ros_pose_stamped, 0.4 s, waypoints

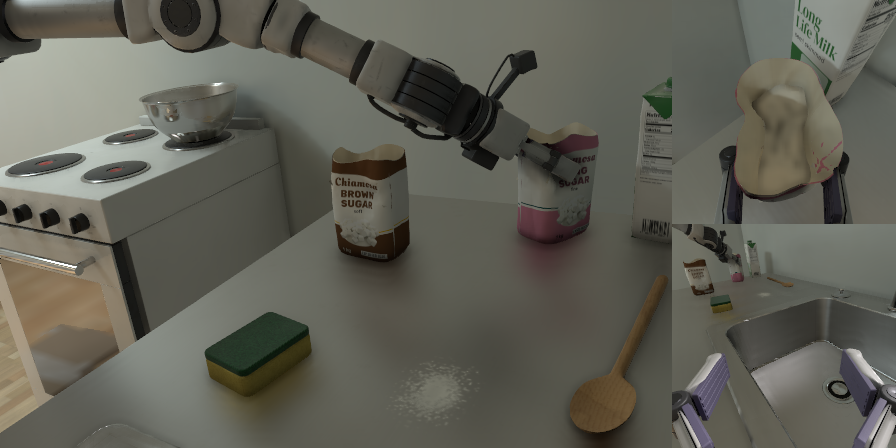R 615 -357 1007, 52 85 -7, 85 -53 -4, 96. L 845 550 1012, 58 59 -56, 72 -70 0, 41. Camera 1024 -261 1272, -52 77 -37, 85 52 -11
right_pose: {position: {x: 0.6150, y: -0.3571, z: 1.0071}, orientation: {x: -0.647, y: -0.343, z: -0.588, w: 0.345}}
right_gripper: {position: 0.0960}
left_pose: {position: {x: 0.8449, y: 0.5503, z: 1.0122}, orientation: {x: -0.814, y: -0.343, z: -0.431, w: 0.184}}
left_gripper: {position: 0.0409}

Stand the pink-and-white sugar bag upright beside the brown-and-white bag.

right_pose: {position: {x: 0.6133, y: -0.3575, z: 1.0081}, orientation: {x: -0.646, y: -0.344, z: -0.588, w: 0.344}}
left_pose: {position: {x: 0.8351, y: 0.5465, z: 1.0429}, orientation: {x: -0.814, y: -0.343, z: -0.430, w: 0.184}}
left_gripper: {position: 0.0312}
